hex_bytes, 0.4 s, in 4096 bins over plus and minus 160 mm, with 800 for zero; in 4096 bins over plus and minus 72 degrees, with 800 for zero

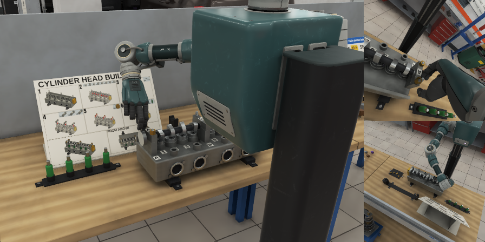R -120 467 1000, -2 100 -2, 33 -1 -94, 31, tips 15 24 125, 20 71 126, 7 69 125, -10 40 66, -22 39 59. Base. Camera 640, 1 42 91, 100 -3 0

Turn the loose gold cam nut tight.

80D8227FD8077FF2DBB3080080080080D7EC7F68008008008008008008008008007FA8017F9
